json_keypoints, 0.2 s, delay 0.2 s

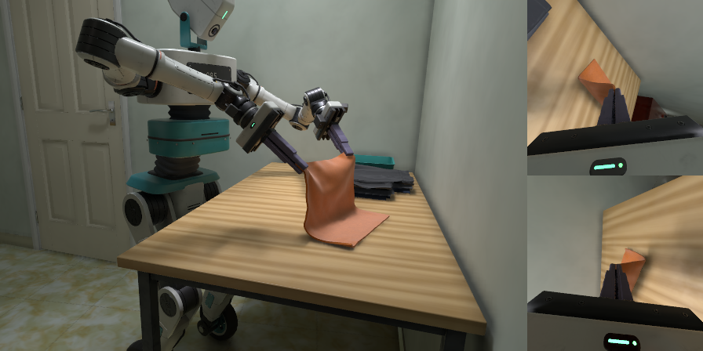R 581 -139 957, 76 16 -63, -61 -13 -78, 3. L 583 131 958, 68 -39 -62, 54 -31 78, 3. Base. Camera 997 -857 1120, -58 79 -22, 80 59 2
{"right": {"points": [489.3, -158.6, 1032.3, 587.7, -137.9, 965.9, 573.7, -140.8, 948.1]}, "left": {"points": [501.5, 178.4, 1032.5, 588.8, 127.7, 966.7, 576.5, 134.7, 948.8]}, "base": [0.0, 0.0, 0.000]}

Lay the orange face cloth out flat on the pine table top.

{"right": {"points": [465.7, -157.7, 1007.0, 561.0, -137.6, 936.3, 548.0, -140.3, 920.9]}, "left": {"points": [477.0, 177.1, 1007.1, 561.5, 128.0, 936.8, 550.2, 134.4, 921.6]}}
